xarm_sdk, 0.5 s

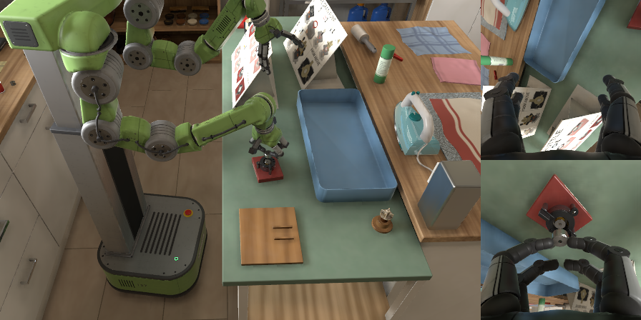R 526 -27 94, 16 32 -93, -89 45 0, 18, tips 18 -17 131, 18 16 132, -18 11 129, -18 -11 129. L 537 243 289, 50 5 -87, -72 -53 -45, 126, tips 18 74 147, 18 -74 147, -18 -74 147, -18 74 147. Camera 535 -984 1026, -8 69 -72, 99 12 0
right.set_servo_cartesian([526.5, -27.5, 94.0, 179.9, 20.9, -116.7])
right.set_gripper_position(119)
right.move_thumb(18.4, -17.3, 131.4)
right.move_index(18.4, 16.3, 131.5)
right.move_middle(-18.4, 11.4, 128.9)
right.move_ring(-18.4, -11.2, 129.1)
left.set_servo_cartesian([536.9, 243.5, 289.0, -152.6, -13.1, -60.6])
left.set_gripper_position(850)
left.move_thumb(18.4, 74.0, 146.6)
left.move_index(18.4, -74.1, 146.5)
left.move_middle(-18.4, -74.1, 146.5)
left.move_ring(-18.4, 74.1, 146.5)

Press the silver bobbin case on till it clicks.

right.set_servo_cartesian([526.5, -28.0, 65.8, 179.3, 20.5, -116.9])
right.set_gripper_position(21)
right.move_thumb(18.4, -14.2, 129.2)
right.move_index(18.4, 9.4, 128.6)
right.move_middle(-18.4, 11.0, 128.7)
right.move_ring(-18.4, -11.3, 129.1)
left.set_servo_cartesian([537.2, 243.6, 288.7, -152.6, -13.0, -60.6])
